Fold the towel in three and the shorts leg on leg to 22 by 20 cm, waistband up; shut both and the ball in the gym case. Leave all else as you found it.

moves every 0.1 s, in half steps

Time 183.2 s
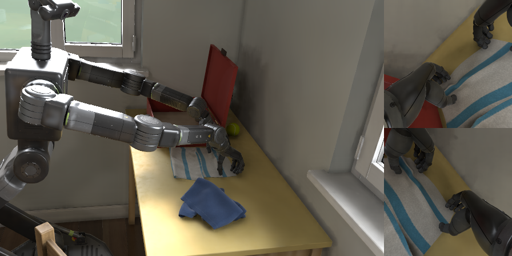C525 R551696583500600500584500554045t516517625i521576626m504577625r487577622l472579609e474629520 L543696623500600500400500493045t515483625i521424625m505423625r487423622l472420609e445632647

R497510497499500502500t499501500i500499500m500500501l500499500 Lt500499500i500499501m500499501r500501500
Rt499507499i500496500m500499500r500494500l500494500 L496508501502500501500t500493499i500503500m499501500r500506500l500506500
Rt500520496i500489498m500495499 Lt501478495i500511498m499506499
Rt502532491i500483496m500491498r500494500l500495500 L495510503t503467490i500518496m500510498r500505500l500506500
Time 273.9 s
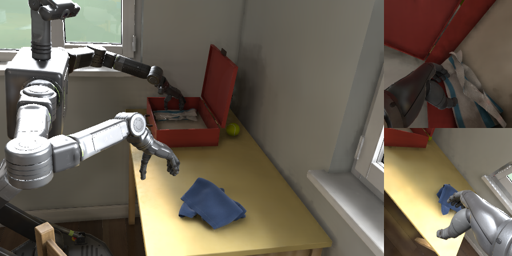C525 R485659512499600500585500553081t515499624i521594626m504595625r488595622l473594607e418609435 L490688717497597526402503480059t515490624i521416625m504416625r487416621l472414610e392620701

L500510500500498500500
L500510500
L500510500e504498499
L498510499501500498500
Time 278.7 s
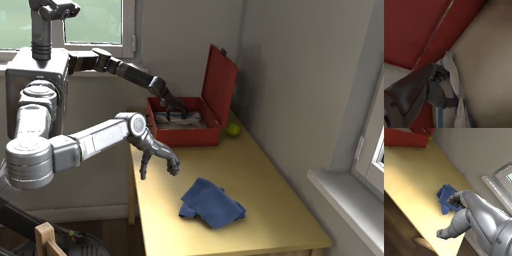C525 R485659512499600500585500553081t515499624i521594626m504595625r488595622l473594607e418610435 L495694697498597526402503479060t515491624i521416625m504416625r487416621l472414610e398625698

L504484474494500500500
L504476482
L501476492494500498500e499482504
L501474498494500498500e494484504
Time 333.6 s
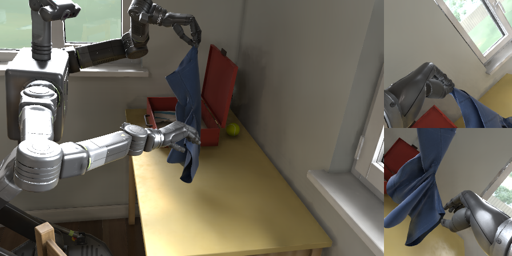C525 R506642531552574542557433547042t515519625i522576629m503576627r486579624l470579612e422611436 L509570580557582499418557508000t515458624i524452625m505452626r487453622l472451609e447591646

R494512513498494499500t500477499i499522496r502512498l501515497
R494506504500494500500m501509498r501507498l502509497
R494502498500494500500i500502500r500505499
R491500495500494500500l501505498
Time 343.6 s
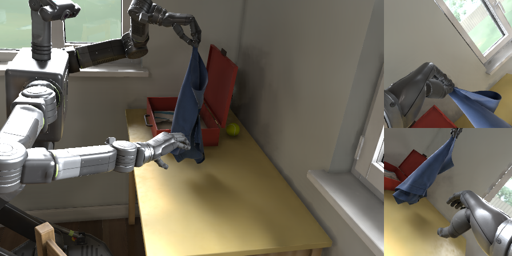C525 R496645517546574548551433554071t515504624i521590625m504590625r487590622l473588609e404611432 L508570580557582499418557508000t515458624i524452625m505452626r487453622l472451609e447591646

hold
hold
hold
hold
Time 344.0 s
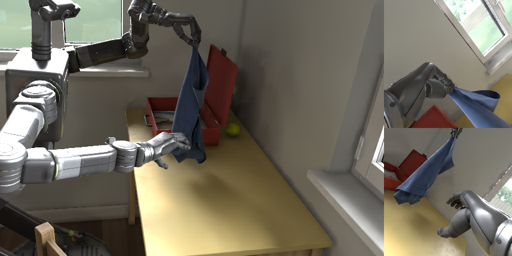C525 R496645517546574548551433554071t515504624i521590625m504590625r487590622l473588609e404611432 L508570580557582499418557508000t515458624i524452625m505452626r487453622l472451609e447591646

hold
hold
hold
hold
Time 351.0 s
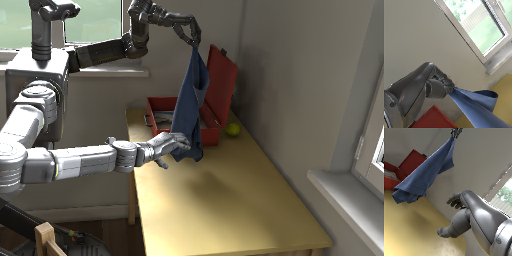C525 R496645517546574548551433554071t515504624i521590625m504590625r487590622l473588609e404611432 L508570580557582499418557508000t515458624i524452625m505452626r487453622l472451609e447591646

hold
hold
hold
hold
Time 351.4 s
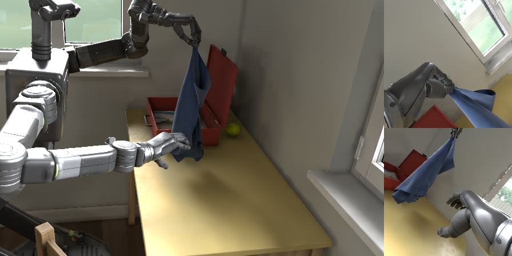C525 R496645517546574548551433554071t515504624i521590625m504590625r487590622l473588609e404611432 L508570580557582499418557508000t515458624i524452625m505452626r487453622l472451609e447591646

hold
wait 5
R501496503501500503500t500499500i500501500m500501500r500501500l499505499
R503498505502500507500t500497500i500502500m500502500r500503500l499506498
R503498505501498511500i500502500
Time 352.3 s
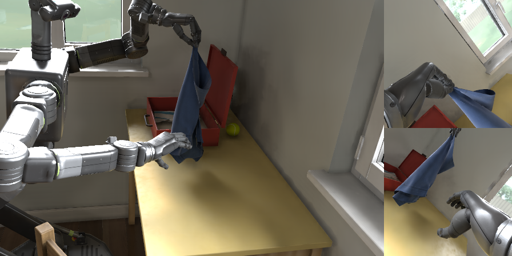C525 R497645517545575549552434554073t515503624i521591625m504591625r487591622l472592608e405610432 L508570580557582499419557509000t515458624i524452625m505452626r487453622l472451609e447591646

R502498507502498513500i500502500m500502500r500503500l500503499
R503498509503498516500t500497500i500503500m500503500r500503500l500502499
R505498512505500518500t500498500l500502499
R506500513506500521500t500496500i500504500m500505500r500504500l500504498
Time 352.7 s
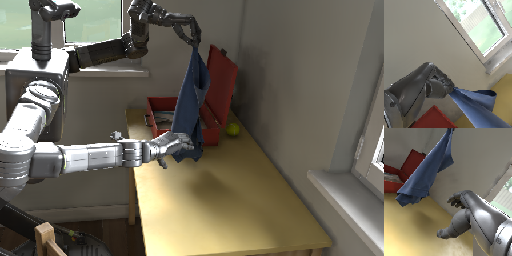C525 R498645518535578551559439553080t515499624i521594626m504594625r487595622l473594608e409607432 L508570580557582499418557508000t515458624i524452625m505452626r487453622l472451609e447591646

R508498513505500523500t500498500m500503500r500502500l500504498
R508498515507500525500t500495500i500505500m500505500r500505500l499506497
R508500515510500526500t500498500i500502500m500502500r500502500l499504498
R508500515512500527500t500495500i500505500m500505501r500506500l499507497
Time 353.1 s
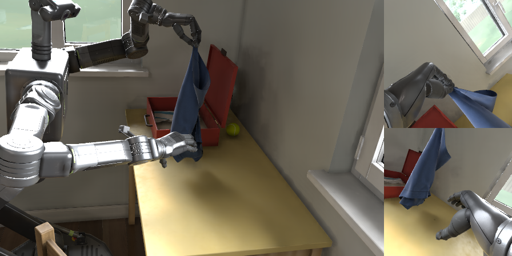C525 R499646521520580556569447550090t515495624i521599626m504599625r487599622l473596607e413607433 L509570580557582499418557508000t515458624i524452625m505452626r487453622l472451609e447591646

R510500516512502527500t500498500i500502500m500503500r500503500l499505497
R509500518512502527500t500495499i500504499m500505500r500505500l499507497
R507502519515502526500t500498500m500503500l500504498
R507500517515504526500t500496499i500503499m500504500r500503500l500505497
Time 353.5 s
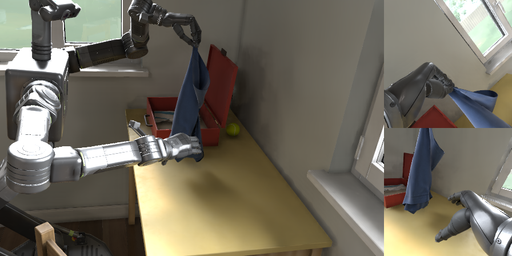C525 R501647524507577564578457544096t515490624i521604625m504604625r487605622l472602604e418611435 L509570580557582499418557508000t515458624i524452625m505452626r487453622l472451609e447591646

R507500517515504524500t500499500m500501500r500501500l500503499
R507502517515504524500t500498500i500502500m500502500r500501500l500502499
R507502517515504524500m500501500
R507502517517504524500
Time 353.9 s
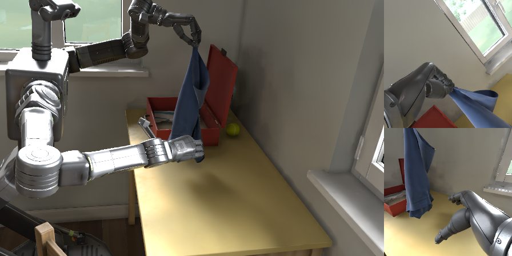C525 R502647527497570571586465538096t515488623i522606624m504606625r487606622l472604602e422615436 L509570580557582499418557508000t515458624i524452625m505452626r487453622l472451609e447591646

R507502517518504523500
R505504518519506521500
R505504518519506521500
R505504518519508521500
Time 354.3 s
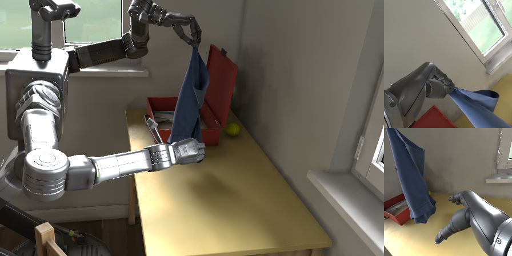C525 R503648531489558581592475531096t515488623i521604625m504606625r487607622l472604602e425618438 L509570580557582499418557508000t515458624i524452625m505452626r487453622l472451609e447591646

R507504519521508521500
R504504520521508519500
R504504520521508519500e514512509
R504504520519508519500e511506506
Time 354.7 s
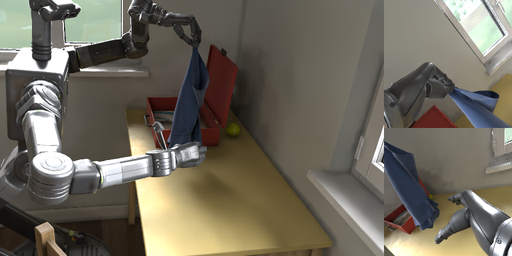C525 R505649535486544589596485522096t515488623i521604625m504606625r487607622l472604602e427621439 L509570580557582499418557508000t515458624i524452625m505452626r487453622l472451609e447591646

R506502521520508517500e514510509
R504504520520508515500e510514507
R503504518519508514500e508514507
R501504517517508514500e506516506
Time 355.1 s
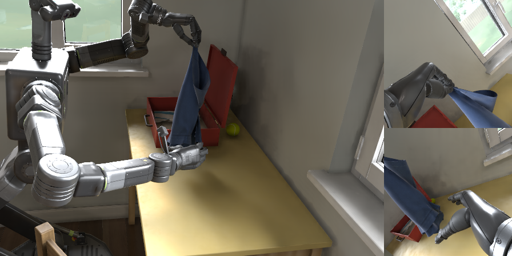C525 R506649539487531594598492516096t515488623i521604625m504606625r487607622l472604602e430624440 L509570580557582499418557508000t515458624i524452625m505452626r487453622l472451609e447590646

R501502515515506511500e504516506
R500502515514506509500
R500500513512506508500
R498500512508504507500
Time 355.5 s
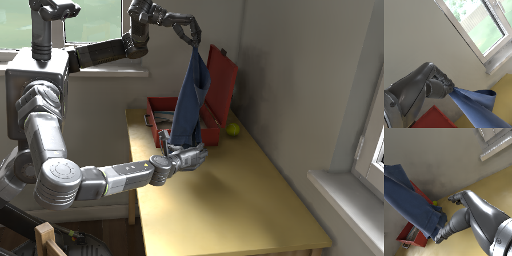C525 R507650541489520597599498511096t515488623i521604625m504606625r487607622l472604602e430627441 L509570580557582499418557509000t515458624i524452625m505452626r487453622l472451609e447590646

R501498509507504504500
R500498506
hold
R497496501500500500500
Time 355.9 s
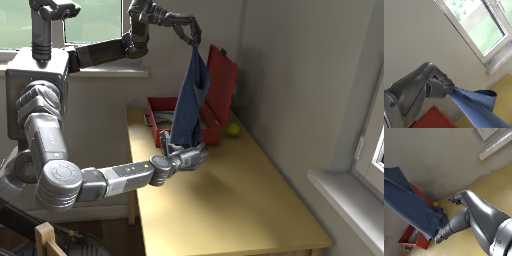C525 R507650542491518598600500510096t515488623i521604625m504606625r487607622l472604602e431629442 L509570580557582499418557508000t515458624i524452625m505452626r487453622l472451609e447590646

R497498501
hold
hold
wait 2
R495496509
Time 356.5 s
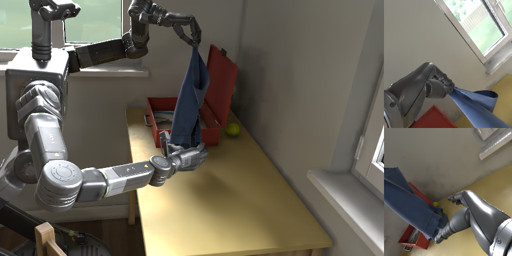C525 R507650542491518598600500510096t515488623i521604625m504606625r487607622l472604602e431629442 L509570580557582499418557508000t515458624i524452625m505452626r487453622l472451609e447590646

R495496517e510494503
R494496525
R495496530
R493496536
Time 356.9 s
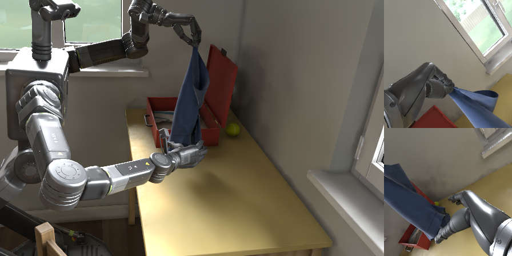C525 R506650547491518598600500510096t515488623i521604625m504606625r487607622l472604602e433629443 L509570580557582499418557508000t515458624i524452625m505452626r487453622l472451609e447591646

R492496539
R492496539498502499500
R492496539
R492496539
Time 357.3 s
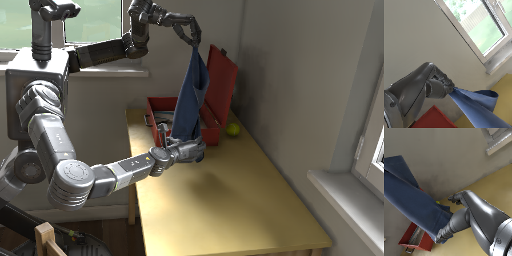C525 R505650555491518598600500509096t515488623i521604625m504606625r487607622l472604602e436630446 L509570580557582499418557508000t515458624i524452625m505452626r487453622l472451609e447590646

R492498537
R493496536
R492496533
R493496529498500499500
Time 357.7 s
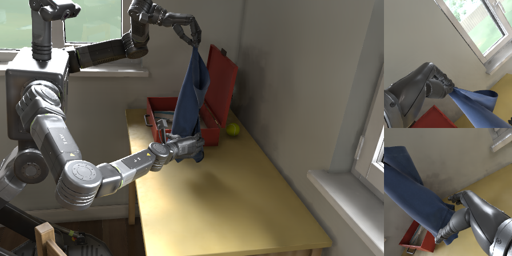C525 R504650562491518598600500509096t515488623i521604625m504606625r487607622l472604602e440632449 L509570580557582499418557508000t515458624i524452625m505452626r487453622l472451609e447590646

R495498522
R496496511
hold
hold
Rt500506502i500497501m500497500r500497500l500498501
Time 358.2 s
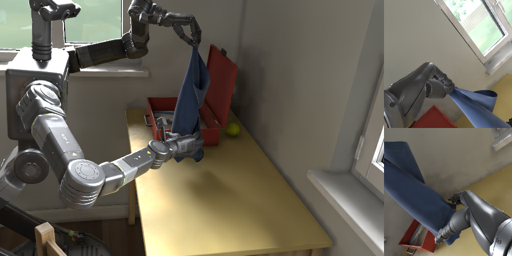C525 R504649564491519598600500509096t515488623i521604625m504606625r487607622l472604602e442632450 L509570580557582499418557508000t515458624i524452625m505452626r487453622l472451609e447590646

Rt500508502i500495501m500495500r500495500l500497502
hold
Rm500495500r500496500
Rm500495500r500496500l500497502
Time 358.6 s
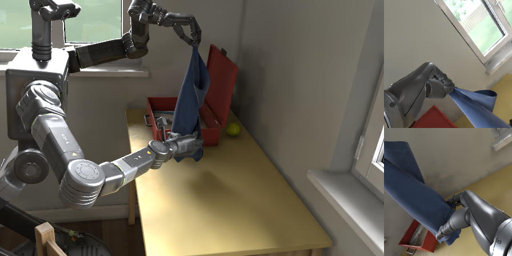C525 R504649564491519598600500509088t515495625i521595627m504601625r487601622l472601604e442632450 L509570580557582499418557509000t515458624i524452625m505452626r487453622l472451609e447590646

Ri500504498m500495500r500496500l500497502
Rt500496500i500509498m500495500r500496500
Rm500495500r500496500l500497502
Rm500495500r500496500l500495502
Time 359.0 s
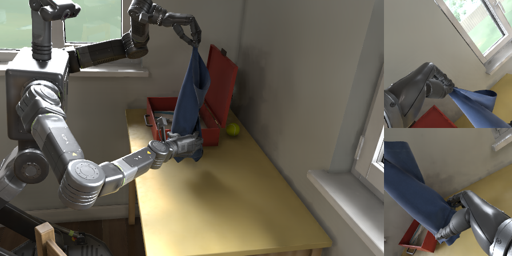C525 R504649564491519598600500509089t515493624i521600626m504594625r487596622l472597606e442632450 L509570580557582499418557509000t515458624i524452625m505452626r487453622l472451609e447590646

Rm500495500r500496500
Rm500495500r500496500l500498501
Rm500495500r500496500l500495502
Rm500495500r500495500l500491501
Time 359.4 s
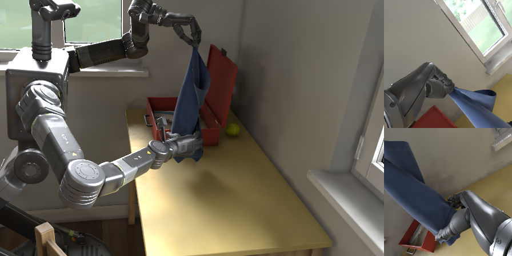C525 R504649564491519598600500509088t515492624i521602625m504588625r487590622l472592608e442632450 L509570580557582499418557508000t515458624i524452625m505452626r487453622l472451609e447590646

Rm500495500r500496500l500496501
Rm500495500r500495500l500496500
Rm500495500r500495500l500496500
Rm500495500r500495500
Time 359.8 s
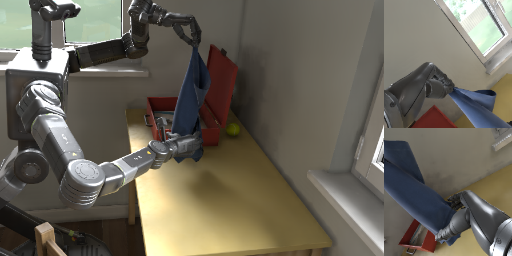C525 R504649564491519598600500509085t515492624i521602625m504582625r487585622l472585610e442632450 L509570580557582499418557508000t515458624i524452625m505452626r487453622l472451609e447590646

Rm500495500r500495500l500497500
Rm500495500r500495500l500496500
Rm500495500r500495500
Rm500495500r500495500l500496500
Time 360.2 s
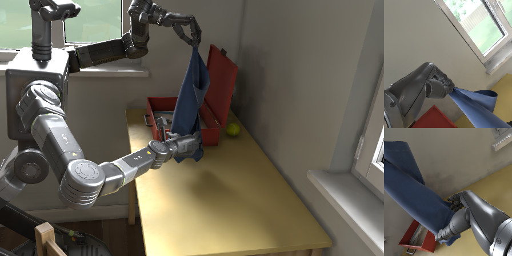C525 R504649564491519598600500509082t515492624i521602625m504575625r487578622l472578609e442632450 L509570580557582499418557508000t515458624i524452625m505452626r487453622l472451609e447590646

Rm500495500r500495500l500496500
Rm500495500r500495500l500496500
Rm500495500r500494500l500496500
Rm500495500r500494500l500496500
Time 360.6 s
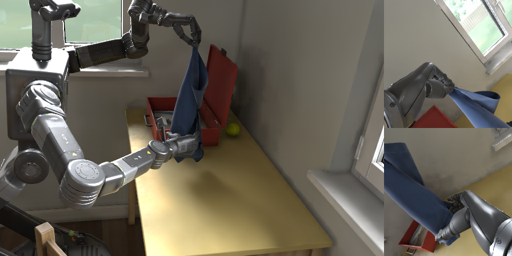C525 R504649564491519598600500509079t515492624i521602625m504569625r487572622l472574609e442632450 L509570580557582499418557508000t515458624i524452625m505452626r487453622l472451609e447590646

Rm500495500r500494500l500495500
Rm500495500r500494500l500495500
Rm500495500r500494500l500495500
Rm500495500r500494500l500494500
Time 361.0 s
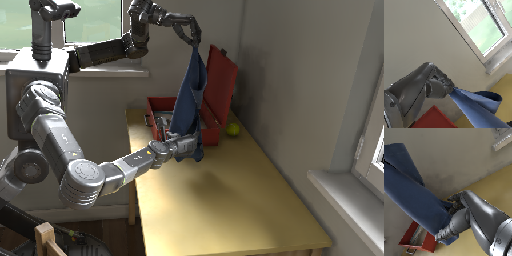C525 R504649564491519598600500509076t515492624i521602625m504563625r487564622l472568610e442632450 L509570580557582499418557508000t515458624i524452625m505452626r487453622l472451609e447590646

Rm500495500r500494500l500494500
Rm500494500r500494500l501494500
Rm500494500r500494500l501494500
Rm500494499r500494500l500494500
